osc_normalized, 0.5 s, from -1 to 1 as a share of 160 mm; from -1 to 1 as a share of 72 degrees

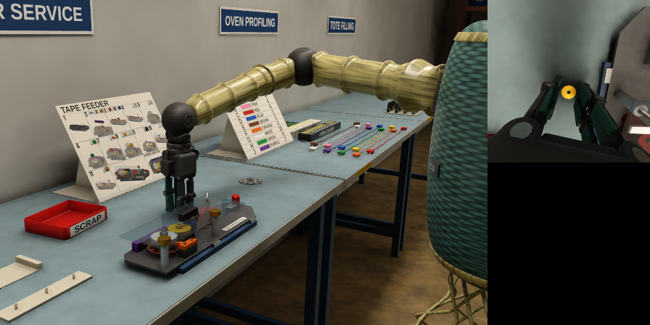R 752 -286 31, 0 0 -100, -74 67 0, 32. Base. Camera 550 985 488, 3 -97 -25, -100 -3 2

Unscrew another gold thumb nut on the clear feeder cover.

[0.001, 0.008, 0.384, -0.005, -0.002, -0.049, 0.43, 0.000, 0.000, 0.000]
